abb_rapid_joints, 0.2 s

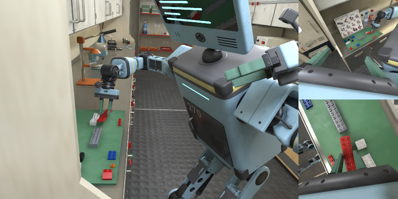R joints 75 83 -52 123 -88 68 -20, 427 -347 65, 22 32 -92, 83 -56 0, 31. L joints 52 85 52 140 -50 81 3, 252 262 417, 64 -59 -50, -77 -53 -36, 110. Torso joints 415. Base. Camera 619 610 551, -38 -84 -39, -92 39 5
T_ROB_R: MoveAbsJ [74.8,83.1,-52.0,122.6,-87.8,68.3,-19.7], vmax, fine, tool0;
T_ROB_R: g_MoveTo 30.6;
T_ROB_L: MoveAbsJ [51.6,85.3,51.6,140.2,-50.1,81.1,2.9], vmax, fine, tool0;
T_ROB_L: g_MoveTo 110.0;
Set_torso [414.6];
Set_base [0.0,0.0,0.0];

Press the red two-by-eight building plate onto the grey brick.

T_ROB_R: MoveAbsJ [75.4,80.1,-51.9,124.9,-94.4,69.2,-5.1], vmax, fine, tool0;
T_ROB_R: g_MoveTo 0.3;
